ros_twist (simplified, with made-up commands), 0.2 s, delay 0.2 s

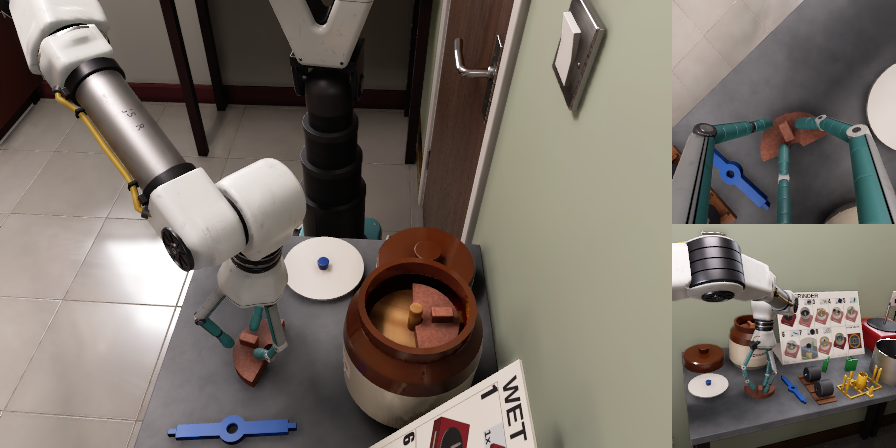R 568 6 35, -2 -19 -98, -45 88 -16, 35, tips 0 -24 199, 20 12 199, -21 12 199. Camera 949 232 703, -68 -16 -72, -22 98 -2

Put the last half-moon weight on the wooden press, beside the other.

twist: {linear: {x: -0.001, y: 0.002, z: -0.002}, angular: {x: 0.00, y: 0.00, z: 0.00}}
gripper: {position: 0.036}
thumb: {thumb_x: 0.000, thumb_y: 0.000, thumb_z: 0.000}
index: {index_x: 0.000, index_y: 0.000, index_z: 0.000}
middle: {middle_x: 0.000, middle_y: 0.000, middle_z: 0.000}
